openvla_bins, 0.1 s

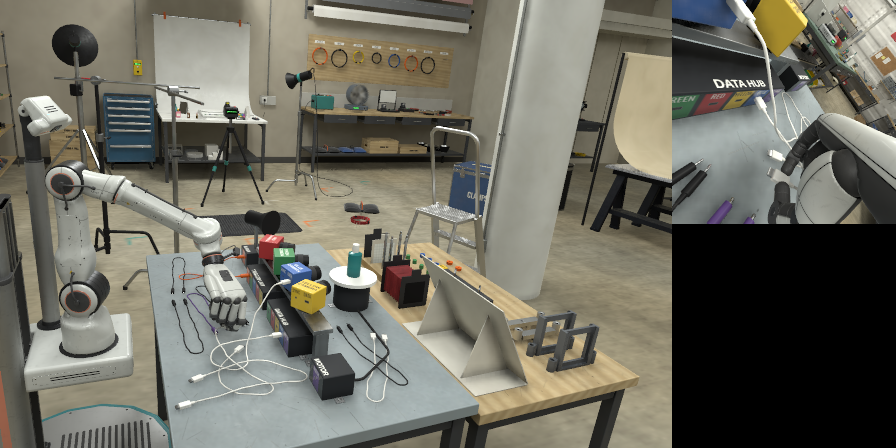R -332 314 1504, -20 97 16, 73 26 -63, 3, tips 24 49 154, 26 82 157, 9 64 89, -15 60 80, -31 59 72. Base. Camera 836, 8 -95 -31

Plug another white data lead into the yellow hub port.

129 127 127 130 142 128 0 128 128 128 128 128 128 128 128 128 128 128 128 128 128 128 128 128 128
